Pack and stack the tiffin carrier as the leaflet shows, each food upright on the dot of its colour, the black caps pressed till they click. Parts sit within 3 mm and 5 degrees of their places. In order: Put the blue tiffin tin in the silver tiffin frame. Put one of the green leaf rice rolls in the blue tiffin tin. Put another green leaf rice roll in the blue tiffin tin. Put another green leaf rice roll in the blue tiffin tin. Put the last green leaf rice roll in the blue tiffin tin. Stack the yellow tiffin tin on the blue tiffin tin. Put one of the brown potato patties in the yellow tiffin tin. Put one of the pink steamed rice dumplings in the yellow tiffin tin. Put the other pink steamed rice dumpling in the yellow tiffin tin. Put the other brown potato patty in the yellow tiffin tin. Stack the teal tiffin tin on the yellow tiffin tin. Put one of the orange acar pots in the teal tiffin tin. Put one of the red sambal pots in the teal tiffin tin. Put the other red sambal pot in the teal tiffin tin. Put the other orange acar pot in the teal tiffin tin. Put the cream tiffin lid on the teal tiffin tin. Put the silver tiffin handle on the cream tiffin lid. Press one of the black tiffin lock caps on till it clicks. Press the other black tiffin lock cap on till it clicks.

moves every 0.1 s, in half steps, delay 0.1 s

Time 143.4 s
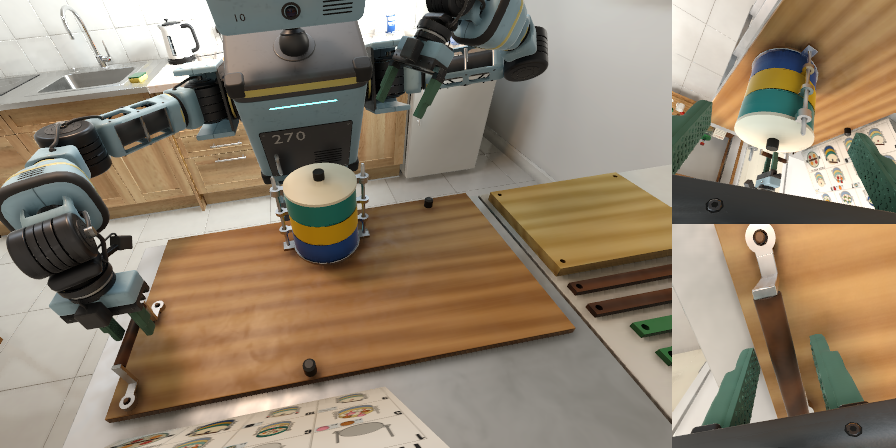C541 R402620326501600499599499517042e364564394 L527566420454584471555501416110e611557468

R500500500500500500460
R500500500500500500460
R500500500500500500466
hold
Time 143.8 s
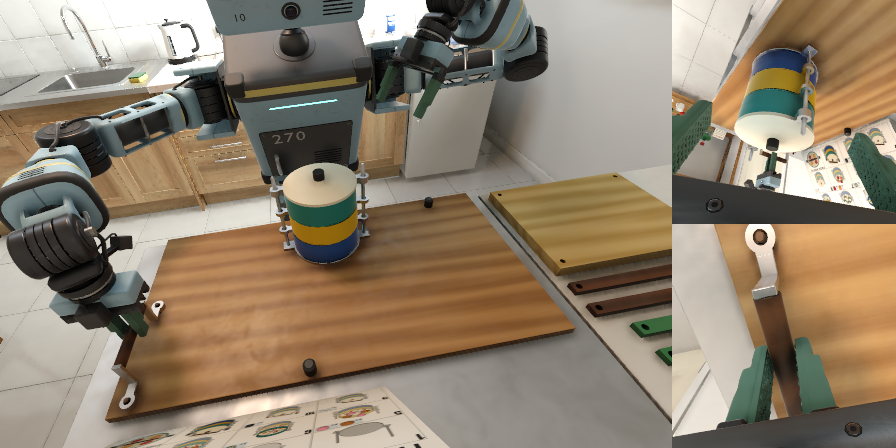C541 R402620326501600499599499517018e364564394 L527566420454584471555501416110e611557468

hold
hold
R502468501
R503434502500504500500
R512406507500514500500
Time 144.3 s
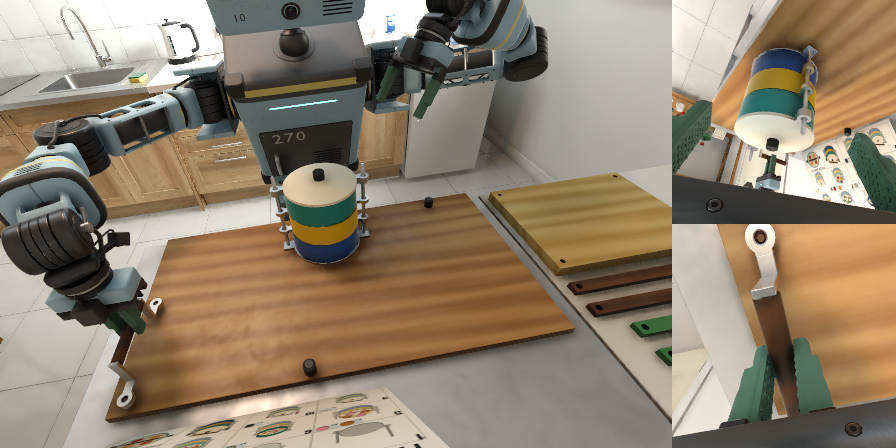C541 R402613326501600499599499516017e365561394 L526566419454584471555501416110e611557468

R523400517500524500500
R538402529500532500500
R549412538500540500500e510454504
R563424547500542500500e511458505
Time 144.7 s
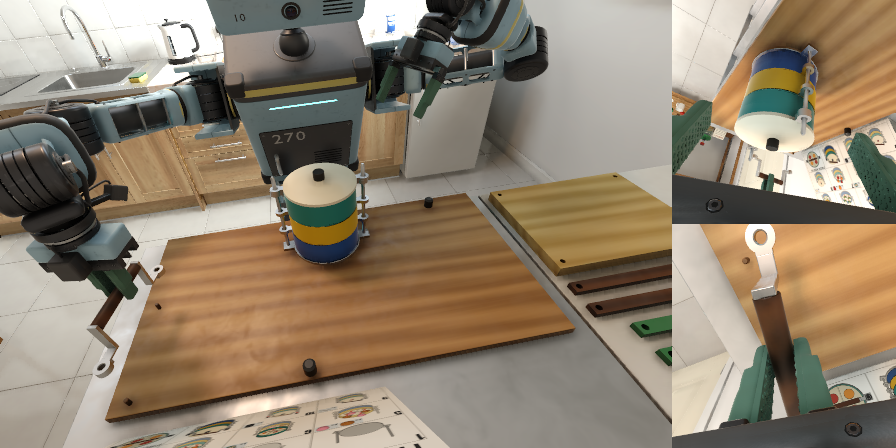C541 R408595331500600499600500497017e366555395 L527566419454584471555501416110e611557468

R571434552500542500500e515464502
R577448558503544499500e518468502
R581452559501544498500
R584464562500544500500
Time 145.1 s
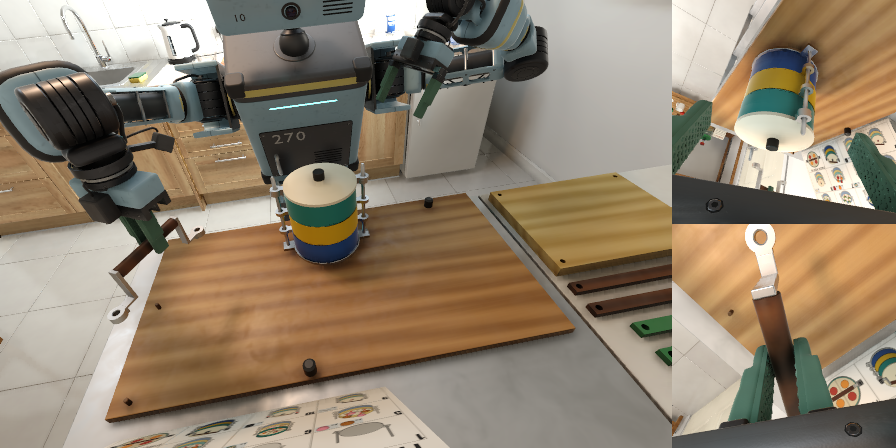C541 R426580344500600499592500461017e370545395 L527566419454584471555501416110e611557468

R585468564500544500500
R585470564501544498500
R585472564501544498500e540468497
R585472564498544499500e545460500
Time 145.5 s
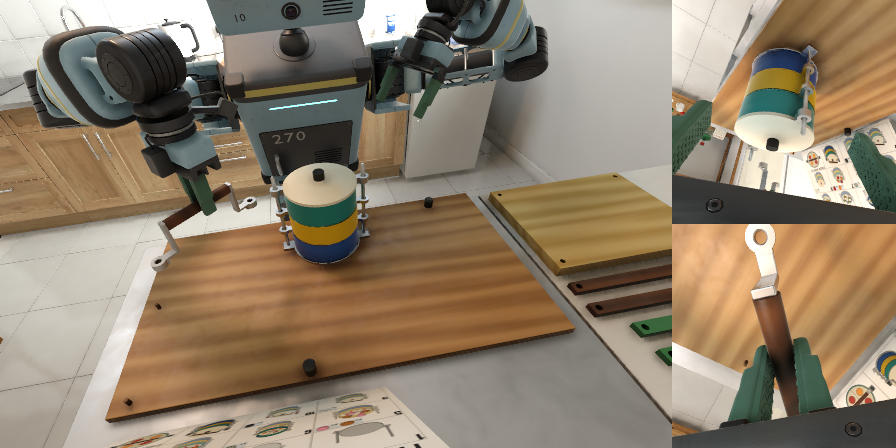C541 R444574358500600500574500433017e378538394 L527566419454584471555501416110e611557468

R584472565500542500500e549462501
R584472565501542498500e557464500
R585472564501544498500e561460505
R587474565500544500500
